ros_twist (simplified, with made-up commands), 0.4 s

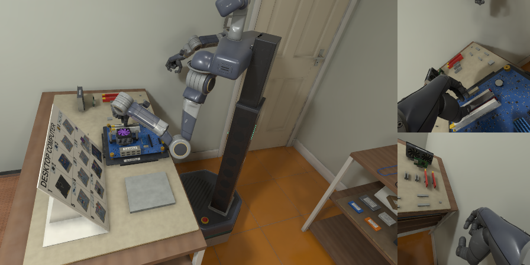R 422 -193 183, 0 0 -100, 100 0 0, 9, tips 17 30 107, 18 65 108, 7 43 74, -10 41 66, -21 39 59. L 409 302 82, 7 -9 -99, -70 70 -11, 14, tips 15 -33 124, 24 -61 126, 6 -61 126, -10 -40 62, -21 -39 57. Base. Camera -254 1107 797, 26 -77 -58, -90 -41 14

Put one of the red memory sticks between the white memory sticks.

right_twist: {linear: {x: 0.000, y: 0.000, z: 0.000}, angular: {x: 0.00, y: 0.00, z: 0.00}}
right_gripper: {position: 0.009}
right_thumb: {thumb_x: 0.000, thumb_y: 0.000, thumb_z: 0.000}
right_index: {index_x: 0.000, index_y: 0.000, index_z: 0.000}
right_middle: {middle_x: 0.000, middle_y: 0.000, middle_z: 0.000}
right_ring: {ring_x: 0.000, ring_y: 0.000, ring_z: 0.000}
right_little: {little_x: 0.000, little_y: 0.000, little_z: 0.000}
left_twist: {linear: {x: 0.000, y: 0.001, z: 0.027}, angular: {x: 0.00, y: 0.00, z: 0.00}}
left_gripper: {position: 0.014}
left_thumb: {thumb_x: 0.000, thumb_y: 0.000, thumb_z: 0.000}
left_index: {index_x: 0.000, index_y: 0.000, index_z: 0.000}
left_middle: {middle_x: 0.000, middle_y: 0.000, middle_z: 0.000}
left_ring: {ring_x: 0.000, ring_y: 0.000, ring_z: 0.009}
left_little: {little_x: 0.000, little_y: 0.000, little_z: 0.000}
cmd_vel: {linear: {x: 0.000, y: 0.000}, angular: {z: 0.000}}
